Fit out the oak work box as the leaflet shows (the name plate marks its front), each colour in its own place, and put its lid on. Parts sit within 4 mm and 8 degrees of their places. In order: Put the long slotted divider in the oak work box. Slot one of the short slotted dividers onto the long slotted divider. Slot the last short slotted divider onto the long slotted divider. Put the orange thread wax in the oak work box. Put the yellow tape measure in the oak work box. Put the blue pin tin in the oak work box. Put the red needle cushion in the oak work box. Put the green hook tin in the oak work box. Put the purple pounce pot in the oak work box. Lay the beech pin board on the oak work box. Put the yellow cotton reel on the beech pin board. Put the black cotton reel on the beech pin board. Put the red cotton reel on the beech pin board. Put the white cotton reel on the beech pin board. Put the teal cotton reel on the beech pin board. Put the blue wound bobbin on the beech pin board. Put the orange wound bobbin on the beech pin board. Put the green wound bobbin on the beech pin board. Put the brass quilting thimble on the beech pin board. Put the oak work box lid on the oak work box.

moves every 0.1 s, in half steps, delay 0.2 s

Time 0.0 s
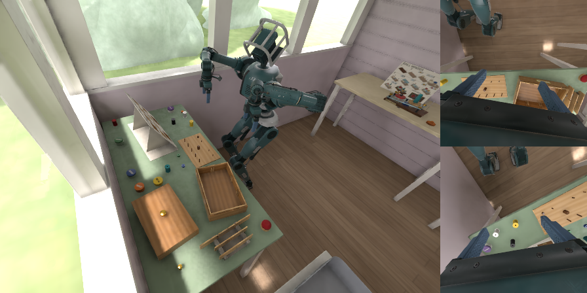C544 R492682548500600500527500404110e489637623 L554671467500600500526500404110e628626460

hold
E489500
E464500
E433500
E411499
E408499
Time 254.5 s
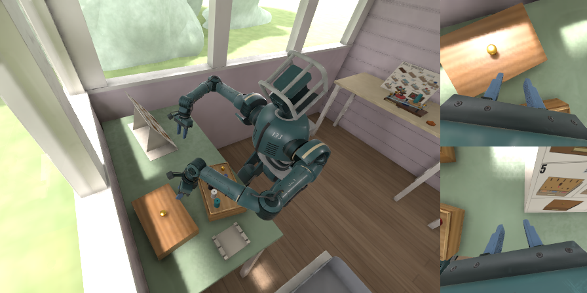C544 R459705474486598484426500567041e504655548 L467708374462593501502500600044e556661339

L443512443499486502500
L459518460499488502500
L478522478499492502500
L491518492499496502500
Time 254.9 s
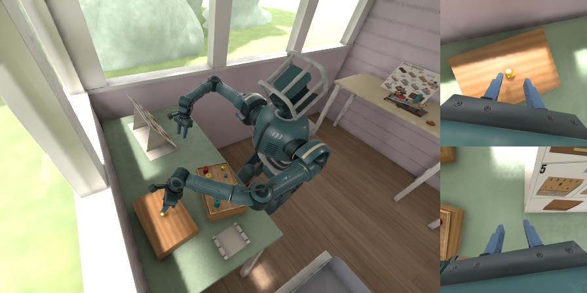C544 R459705474486598484426500567041e504655548 L454710361463593497491500600044e549661348

L497508498
hold
hold
hold
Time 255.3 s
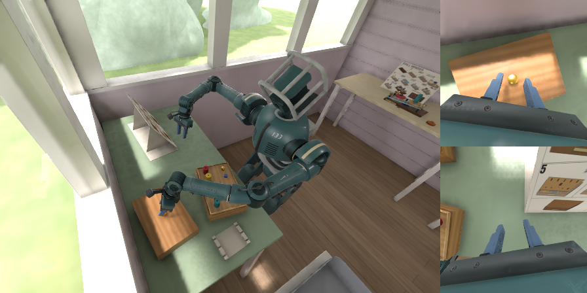C544 R459705474486598484426500567041e504655548 L452713359463593496488500599044e547662352

hold
L502520501
L503538502
L502546501
L500544500
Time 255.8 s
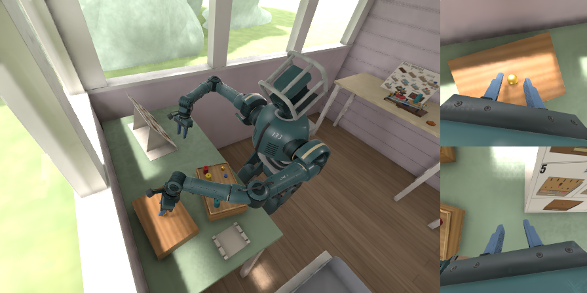C544 R459705474486598484426500567041e504655548 L452716359463593495488500599044e547664351

L499540502
L501530503
L501516503
L500504500
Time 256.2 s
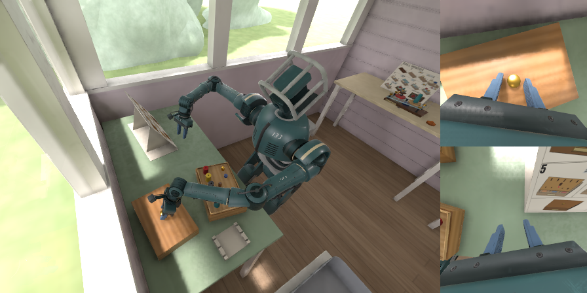C544 R459705474486598484426500567041e504655548 L452724359463593495488500599044e547668352

hold
L500500500500500500460
L500500500500500500460
L500500500500500500460
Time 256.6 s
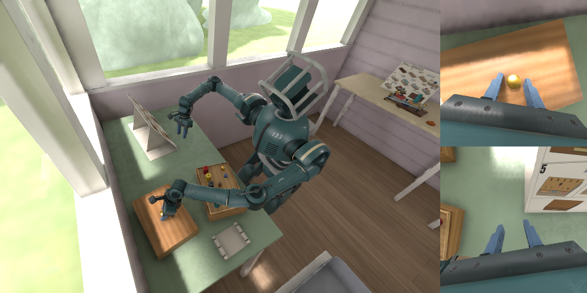C544 R459705474486598484426500567041e504655548 L452726359463593495488500599044e547669352

hold
hold
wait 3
L500478500
L500454500500502500500
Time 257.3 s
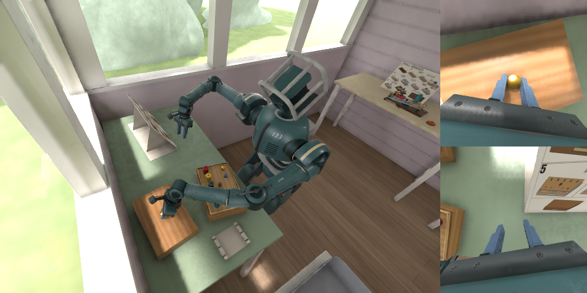C544 R459705474486598484426500567041e504655548 L452726359463593495488500599027e547669352

L501422503500506500500
L508402507500508500500
L521398515499510502500
L540410526501512503500
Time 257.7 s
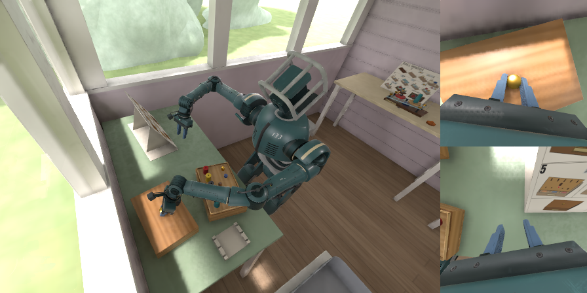C544 R459705474486598484426500567041e504655548 L452717360463593496490500600027e547664351

L561434538502514501500
L578460548500512500500
L588482556500510500500
L590494560500510500500
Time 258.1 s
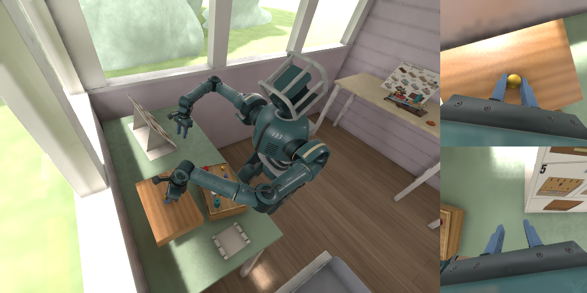C544 R459705474486598484426500567041e504655548 L463698366462592500500500600027e555655340

L590500560501510498500
L591500558503510499500
L593500559502510501500
L593502559500510500500
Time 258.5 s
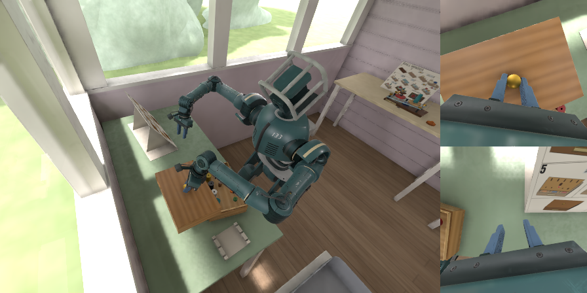C544 R459705474486598484426500567041e504655548 L480696378462592502507501600027e562655333

L590502560501510498500
L588500559501510498500
L582500553500510500500
L572500547500508500500
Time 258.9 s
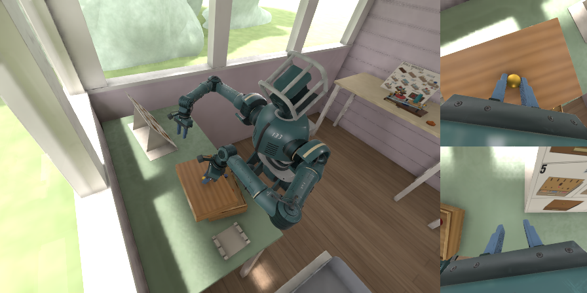C544 R459705474486598484426500567041e504655548 L500696390461592505514500599027e567655329

L553500536501506498500e500490500
Re500498500 L532500524
L516500512
hold
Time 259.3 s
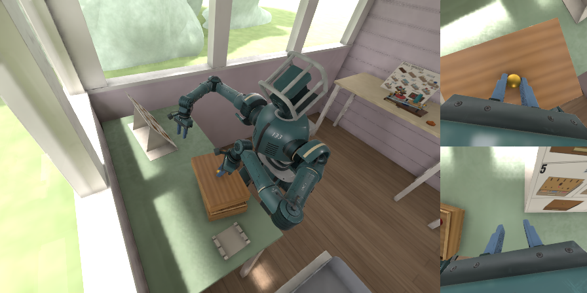C544 R459705474486598484426500567041e504656548 L516696400462592507520501598027e568654329

hold
hold
hold
hold
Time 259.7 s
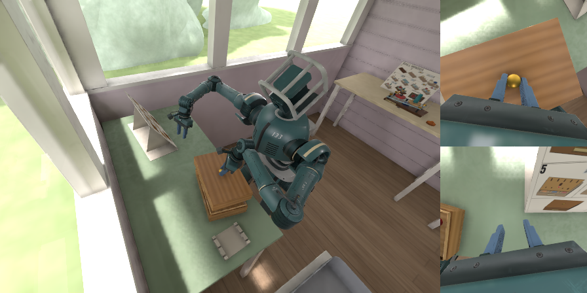C544 R459705474486598484426500567041e504655548 L518697402462592508520500598027e567653329

hold
L500498500502504501500
L500498500502506501500
L501498498499506502500
L502498501499506502500
L502498501
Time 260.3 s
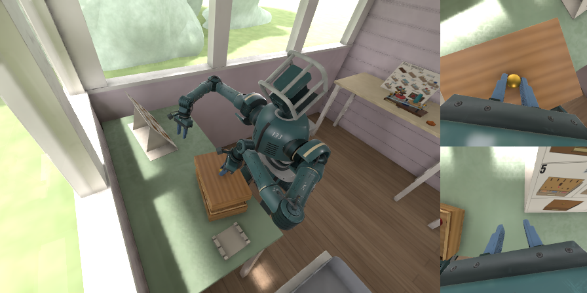C544 R459705474486598484426500567041e504655548 L518697402462592509523499597027e568654328

hold
hold
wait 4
L500512500498502499500
L500528500497502498500
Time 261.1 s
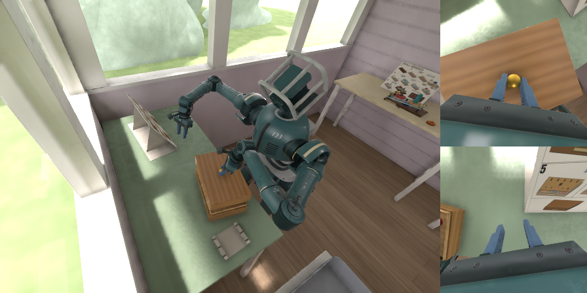C544 R459705474486598484426500567041e504655548 L518697402462592510525500597027e569654328

L500538500
L500540500
L503534499
R500500500 L503526499
